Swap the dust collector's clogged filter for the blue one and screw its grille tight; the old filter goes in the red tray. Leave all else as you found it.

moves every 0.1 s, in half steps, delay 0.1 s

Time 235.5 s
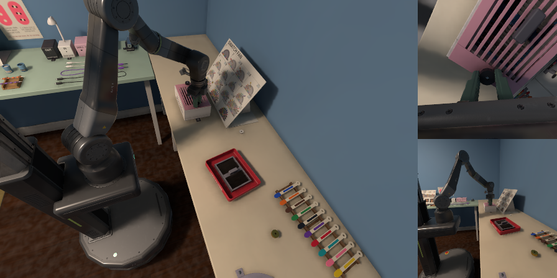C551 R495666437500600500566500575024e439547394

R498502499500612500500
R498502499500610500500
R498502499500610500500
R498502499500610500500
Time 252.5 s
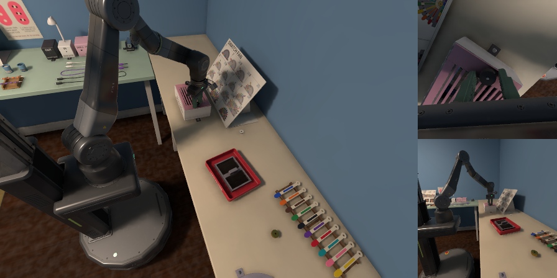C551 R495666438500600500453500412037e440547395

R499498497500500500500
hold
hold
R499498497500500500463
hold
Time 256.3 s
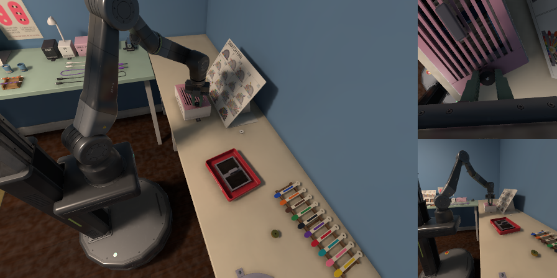C551 R495666438500600500600500491024e440547395

hold
hold
hold
hold
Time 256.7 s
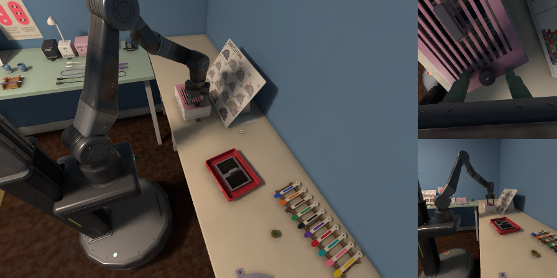C551 R495667437500600500599500489060e440547395

R498486499501494498500
R497462496501482498500
R492444491500456500500
R484440484500422500500
R478442478500400500500
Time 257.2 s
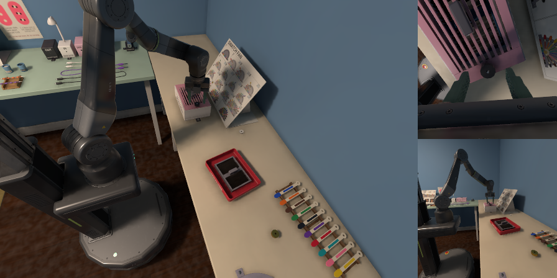C551 R494658436500600500599500514060e435543389

R474444474499394502500
R471446470499392502500
R471446470500392500500
R472452473500404500500
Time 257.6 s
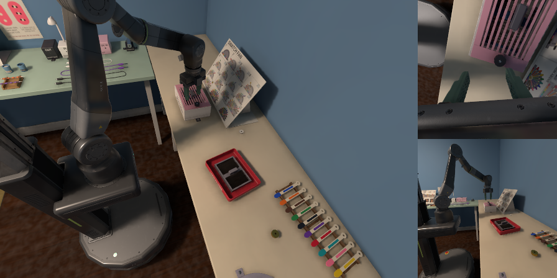C551 R489647432500600500565500576060e429539382

R478464478500424500500
R486478485499450502500
R494490494499478502500
hold
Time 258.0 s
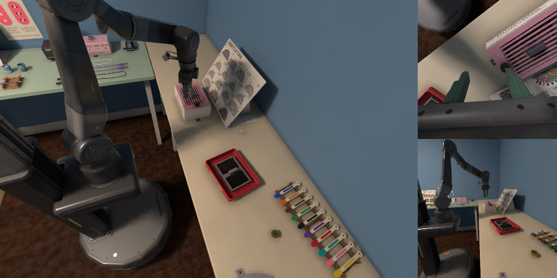C551 R484639427500600500511500599060e423535375

hold
hold
hold
hold
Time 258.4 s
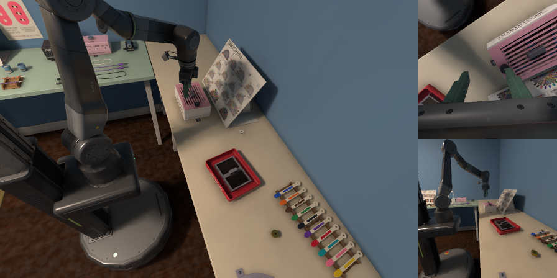C551 R484639427500600500511500599060e423535375

R499498497
hold
hold
hold
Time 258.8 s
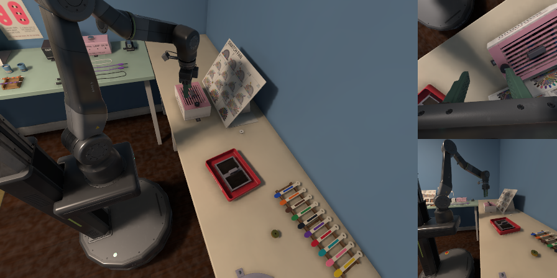C551 R484639427500600500511500599060e423535375

hold
hold
hold
hold
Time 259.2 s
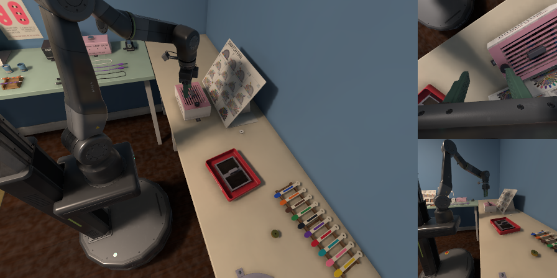C551 R484639427500600500511500599060e423535375

done
